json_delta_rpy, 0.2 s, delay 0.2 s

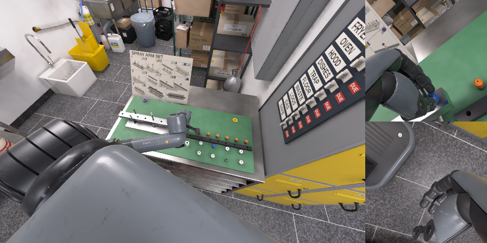R 13 -338 702, -78 0 -62, 62 1 -78, 32, tips 17 23 124, 26 71 125, 6 71 124, -15 71 121. L 455 215 987, 6 1 -100, -95 -30 -6, 6, tips 17 -35 123, 24 -57 125, 6 -57 125, -13 -40 64. Base. Head 31 57. Camera 110 35 1619, 47 27 -84, 51 -86 0

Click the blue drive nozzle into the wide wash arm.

{"right": {"grip": 0.32}, "left": {"position": {"x": 0.4, "y": -1.1, "z": -12.4}, "rotation": {"roll": 1.1, "pitch": 0.3, "yaw": 0.0}, "grip": 0.00, "ring": {"ring_x": 0.0, "ring_y": -1.0, "ring_z": -0.3}}}
